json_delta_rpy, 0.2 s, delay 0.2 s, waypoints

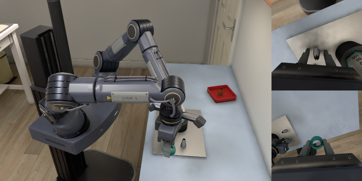R 565 -254 212, 0 0 -100, 5 -100 0, 40. L 497 -28 22, 0 0 -100, 13 99 0, 46. Base. Camera 734 -828 843, -37 74 -56, 91 42 -3

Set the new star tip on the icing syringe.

{"right": {"position": {"x": 0.1, "y": 0.7, "z": 0.2}, "rotation": {"roll": -0.1, "pitch": -0.1, "yaw": 0.2}, "grip": 0.28}, "left": {"position": {"x": 0.0, "y": -0.1, "z": 0.4}, "rotation": {"roll": 0.0, "pitch": 0.0, "yaw": -0.1}, "grip": 0.17}, "base": {"forward": 0.5, "left": 0.1, "turn_left": 0.0}}
